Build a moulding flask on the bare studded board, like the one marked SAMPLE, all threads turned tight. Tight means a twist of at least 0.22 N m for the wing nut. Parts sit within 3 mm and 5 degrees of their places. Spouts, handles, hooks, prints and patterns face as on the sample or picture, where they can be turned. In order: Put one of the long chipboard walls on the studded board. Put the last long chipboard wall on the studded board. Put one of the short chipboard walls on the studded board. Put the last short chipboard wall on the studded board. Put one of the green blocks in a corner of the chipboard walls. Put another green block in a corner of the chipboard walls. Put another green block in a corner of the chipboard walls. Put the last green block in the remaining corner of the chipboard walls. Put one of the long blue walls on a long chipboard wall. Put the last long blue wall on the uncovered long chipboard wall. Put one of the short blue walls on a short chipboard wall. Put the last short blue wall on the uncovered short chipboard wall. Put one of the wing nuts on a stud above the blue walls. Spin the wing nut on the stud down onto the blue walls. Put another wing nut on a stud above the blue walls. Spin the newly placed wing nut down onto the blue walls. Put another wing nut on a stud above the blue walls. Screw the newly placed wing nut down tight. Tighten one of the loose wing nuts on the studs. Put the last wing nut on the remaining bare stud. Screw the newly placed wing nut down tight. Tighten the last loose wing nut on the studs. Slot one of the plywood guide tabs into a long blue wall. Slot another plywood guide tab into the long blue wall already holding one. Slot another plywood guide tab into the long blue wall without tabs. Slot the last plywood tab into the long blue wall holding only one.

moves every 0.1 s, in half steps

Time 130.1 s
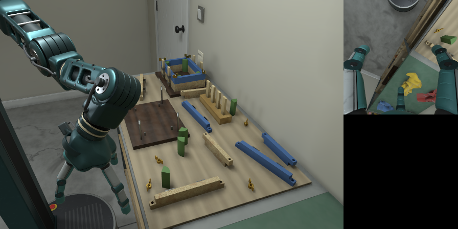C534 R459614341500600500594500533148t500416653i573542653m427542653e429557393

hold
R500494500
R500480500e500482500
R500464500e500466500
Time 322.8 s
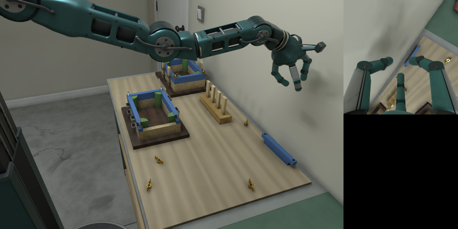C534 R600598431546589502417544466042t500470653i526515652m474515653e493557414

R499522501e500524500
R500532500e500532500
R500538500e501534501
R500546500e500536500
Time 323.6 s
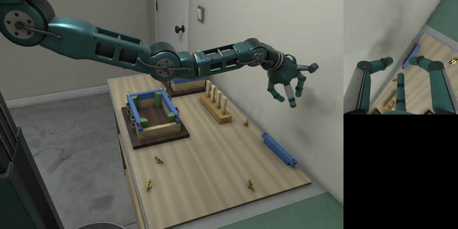C534 R600613431546589502417543466042t500470653i526515652m474515653e493571414

R500540500e500538500
R500538500e500536500
R500536500e500536500
R500534500e500536500
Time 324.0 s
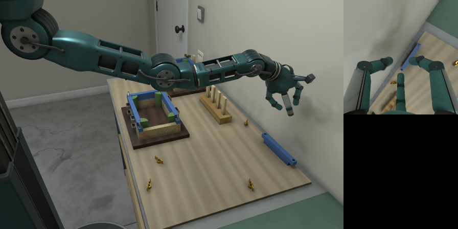C534 R600623431546589502417543466042t500470653i526515652m474515653e493579414

R500536500e500536500
R500536500e500536500
R500536500e500536500
R500532500e500536500
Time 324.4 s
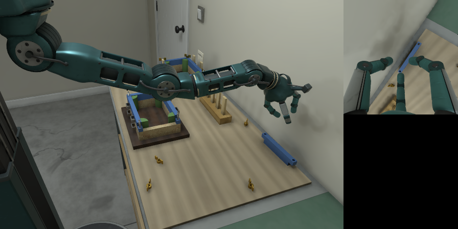C534 R600631431546589502417543466042t500470653i526515652m474515653e493588414

R500534500e500536500
R500536500e500536500
R500538500e500538500
R500538500e500540500
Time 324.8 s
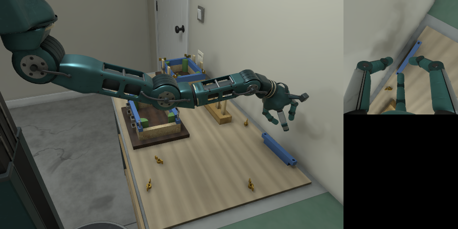C534 R600639431546589502417544466042t500470653i526515652m474515653e493596414

R500538500e500540500
R500540500e500540500
R500538500e500540500
R500540500e500540500
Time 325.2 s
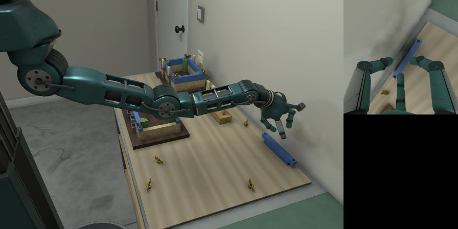C534 R600648431546589502417544466042t500470653i526515652m474515653e493605414

R500540500e500540500
R500540500e500540500
R500540500e500540500
R500538500e500540500
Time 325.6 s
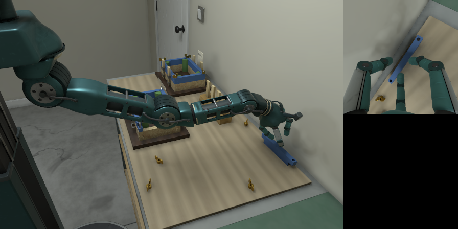C534 R600657431546589502417543466042t500470653i526515652m474515653e493614414

R500534500e500540500
R500526500e500536500
R500516500e500524500
hold
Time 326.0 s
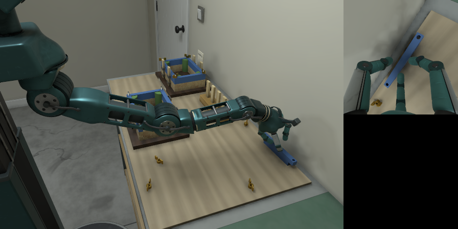C534 R600662431546589502417543466042t500470653i526515652m474515653e494621414

hold
hold
hold
R499508501
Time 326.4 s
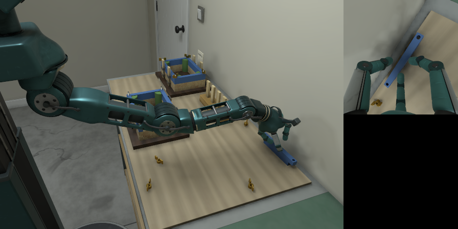C534 R600661431546589502417544466042t500470653i526515652m474515653e494621414

R499514501501500501500
R499520501
R499524499
R499528499
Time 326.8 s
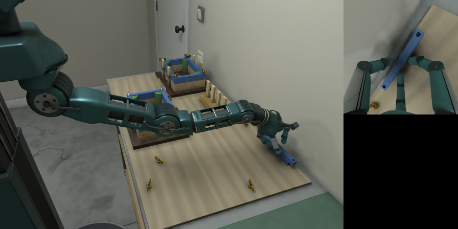C534 R599665432545589503416543466042t500470653i526515652m474515653e493621414

R500526500
R500520500
R500514500
hold
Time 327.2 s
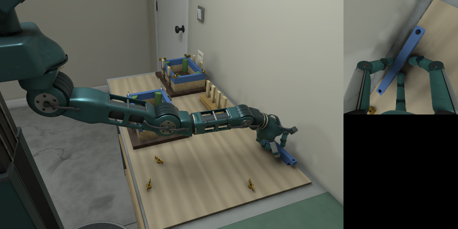C534 R599670432545589503416543466042t500470653i526515652m474515653e494621414

hold
hold
Rt500506500i496498501m505497500
Rt500512500i491495501m510494500
Rt500513500i490494500m511494500
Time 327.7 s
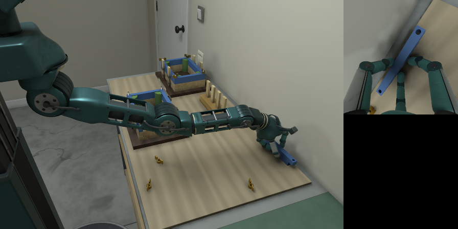C534 R599670432545589503416543466037t500474653i524514653m477514653e494621414

Rt500503500i493496500m505497500
Rt500499499i494497499m506497499
Rt500510496i492495496m509495496
Rt500522491i480489488m521488488
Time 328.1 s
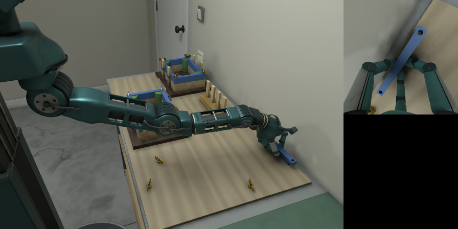C534 R599670432545589503416543466022t500478653i516509653m484509653e494621414

Rt500531484i470483478m530483477
Rt500533481i469482475m532482474
Ri475486480m526485479
Rt500533482i481489485m519489485
